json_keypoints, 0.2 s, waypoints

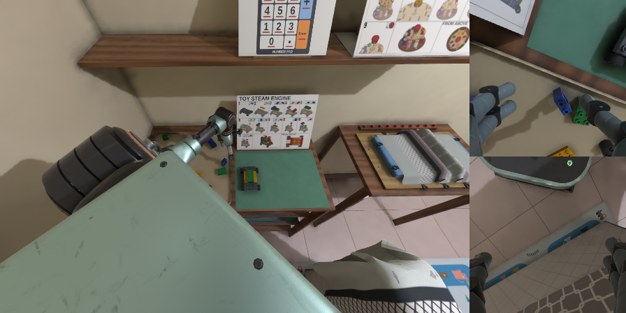R 104 -331 627, 0 0 -100, 97 26 0, 126, tips 0 -75 146, 12 74 147, -12 74 147. L 463 452 884, 0 0 -100, -43 -90 0, 73, tips 0 46 146, 12 -45 146, -12 -45 146. Base. Head 44 56. Camera 103 50 1625, 40 39 -83, 69 -72 0
{"right": {"points": [103.5, -330.5, 747.4, 33.0, -349.8, 627.4, 174.3, -312.3, 627.4], "thumb": [0.0, -75.0, 145.6], "index": [11.5, 73.7, 146.7], "middle": [-11.5, 73.7, 146.7]}, "left": {"points": [463.5, 452.2, 1004.1, 443.1, 410.1, 884.2, 483.5, 494.1, 884.1], "thumb": [0.0, 45.7, 145.6], "index": [11.5, -44.5, 146.3], "middle": [-11.5, -44.7, 146.4]}, "base": [0.0, 0.0, 0.000], "head": [0.766, 0.975]}

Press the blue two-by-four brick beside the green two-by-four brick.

{"right": {"points": [103.3, -330.5, 747.2, 32.9, -349.7, 627.2, 174.1, -312.2, 627.2], "thumb": [0.0, -74.9, 145.6], "index": [11.5, 73.6, 146.8]}, "left": {"points": [464.0, 460.3, 1032.0, 444.9, 417.4, 912.1, 482.5, 503.1, 912.0], "index": [11.5, -45.3, 146.3], "middle": [-11.5, -45.5, 146.4]}, "head": [0.764, 0.975]}
